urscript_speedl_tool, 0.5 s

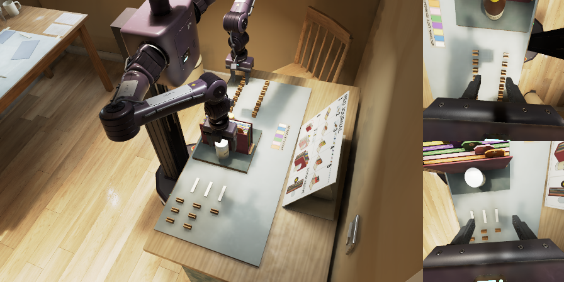R -59 952 713, 0 100 0, 93 0 -37, 78. L 25 989 1097, 0 100 -1, -93 0 37, 51. Base. Camera 1185, -8 79 61, 99 10 0

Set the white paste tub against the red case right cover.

speedl(in_tool([-0.018, 0.011, -0.018, 0.00, 0.00, 0.00]), a=5) # right
rq_move(74) # right
speedl(in_tool([0.000, 0.000, 0.000, 0.00, 0.00, 0.00]), a=5) # left
rq_move(137) # left
set_base([0.000, 0.000, 0.000])
